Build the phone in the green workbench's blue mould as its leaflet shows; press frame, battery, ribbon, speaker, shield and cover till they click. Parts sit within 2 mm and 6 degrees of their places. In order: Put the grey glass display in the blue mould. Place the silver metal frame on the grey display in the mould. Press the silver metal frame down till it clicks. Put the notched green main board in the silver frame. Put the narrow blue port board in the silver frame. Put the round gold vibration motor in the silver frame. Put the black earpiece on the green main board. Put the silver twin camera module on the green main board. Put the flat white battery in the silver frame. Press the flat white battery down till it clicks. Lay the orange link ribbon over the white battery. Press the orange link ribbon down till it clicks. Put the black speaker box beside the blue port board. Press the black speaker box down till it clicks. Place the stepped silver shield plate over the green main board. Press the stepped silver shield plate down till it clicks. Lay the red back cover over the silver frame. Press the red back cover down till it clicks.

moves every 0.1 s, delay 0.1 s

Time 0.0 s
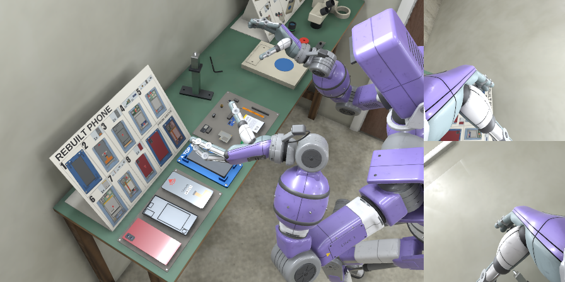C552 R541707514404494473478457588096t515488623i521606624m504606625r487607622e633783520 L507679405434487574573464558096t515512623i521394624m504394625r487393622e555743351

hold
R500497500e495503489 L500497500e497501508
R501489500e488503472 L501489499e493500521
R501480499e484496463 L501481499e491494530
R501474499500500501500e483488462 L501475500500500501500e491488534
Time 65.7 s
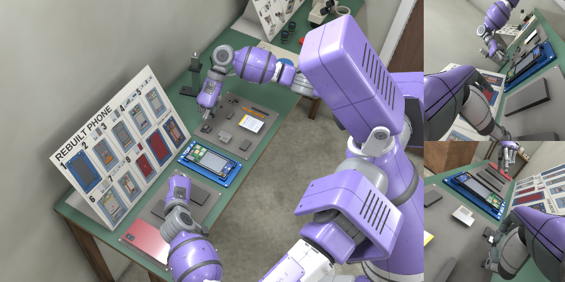C552 R503780495499600498448498414003t518533607i519558608m507543568r490541561e582738496 L480772418474584547482544412055t515501625i515406626m506456574r490460566e520731310

R479499451
R480500453500501500500e487504485
R481501455e486502485
R483502462
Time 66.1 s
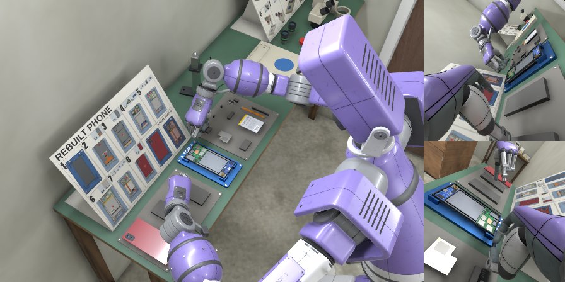C552 R494779474499600498448498415003t518533607i519558608m507543568r490541561e576740489 L480772418474584547482544412055t515501625i515406626m506456574r490460566e520731310

R487505471
R491506480
R495504490
hold
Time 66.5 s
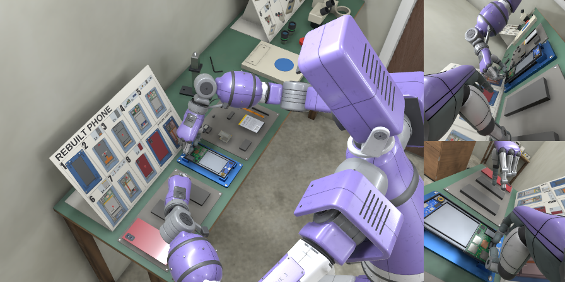C552 R489781463499600498447498415003t518533607i519558608m507543568r490541561e572741485 L480772418474584547482544412055t515501625i515406626m506456574r490460566e520731310

hold
hold
hold
R500502500500501500500
R500504501
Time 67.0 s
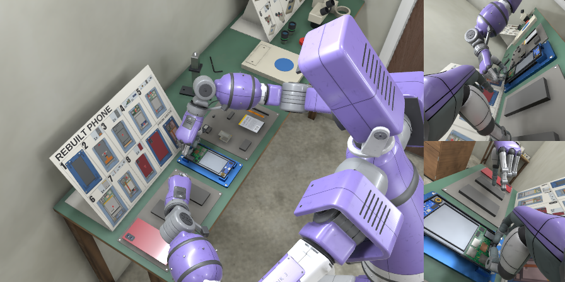C552 R489781462499600498448498415003t518533607i519558608m507543568r490541561e572741484 L480772418474584547482544412055t515501625i515406626m506456574r490460566e520731310

R501503501499501500500
hold
hold
hold
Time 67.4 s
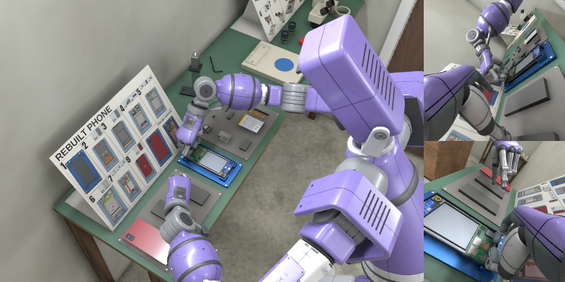C552 R489782462499600497446497416003t518533607i519558608m507543568r490541561e573742484 L480772418474584547482544412055t515501625i515406626m506456574r490460566e520731310

R499499499501500500500
R499498499
R499499499
R500502500
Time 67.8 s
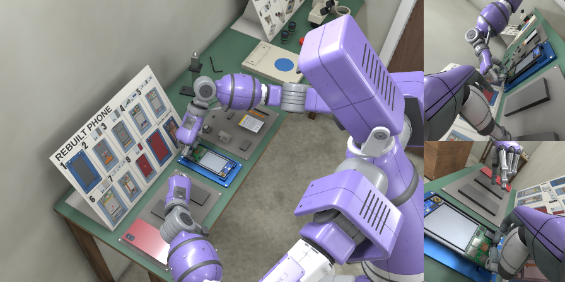C552 R489782462499600498446498416003t518533607i519558608m507543568r490541561e572742484 L480772418474584547482544412055t515501625i515406626m506456574r490460566e520731310

hold
hold
hold
R500499501
R500498501
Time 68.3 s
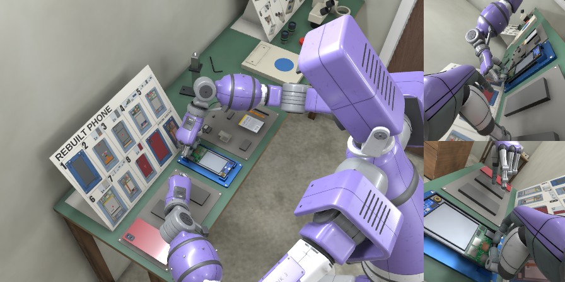C552 R489782462499600498446498416003t518533607i519558608m507543568r490541561e572742484 L480772418474584547482544412055t515501625i515406626m506456574r490460566e520731310

hold
R500501500
R500502500
hold
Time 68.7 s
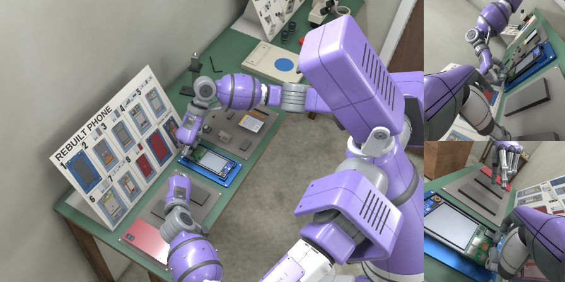C552 R489782462499600498446498416003t518533607i519558608m507543568r490541561e572742484 L480772418474584547482544412055t515501625i515406626m506456574r490460566e520731310

hold
Rt500501499i500497498
Rt500501500i500499500
Rt500499500i500501500
Rt500498500i500502500
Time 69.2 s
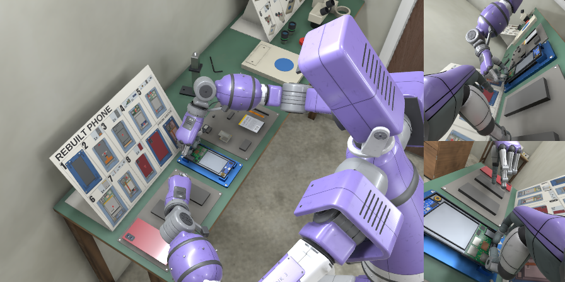C552 R489782462499600498446498416003t518533607i519558609m507543568r490541561e572742484 L480772418474584547482544412055t515501625i515406626m506456574r490460566e520731310

Rt500497500i500503500
Ri500505500m500500502r500499502
Rt499500500i499503500m500500504r500499504
Rt500501500m500500505
